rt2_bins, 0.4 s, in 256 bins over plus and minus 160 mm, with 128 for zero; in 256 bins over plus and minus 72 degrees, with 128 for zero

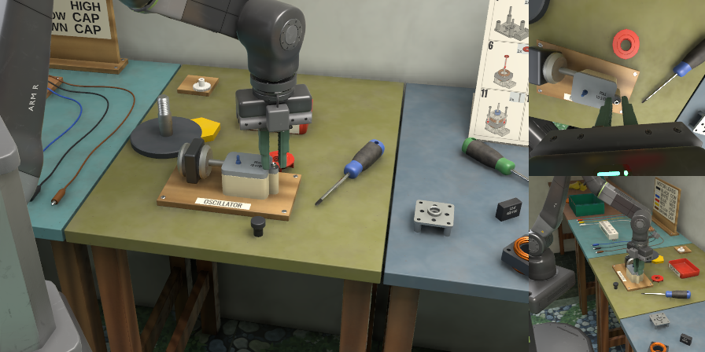R 144 -491 75, 0 0 -100, -34 -94 0, 16. Base. Camera -702 -4 700, 73 -40 -56, -49 -87 -1

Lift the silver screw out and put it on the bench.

0 128 128 128 128 128 63 217 128 128 128
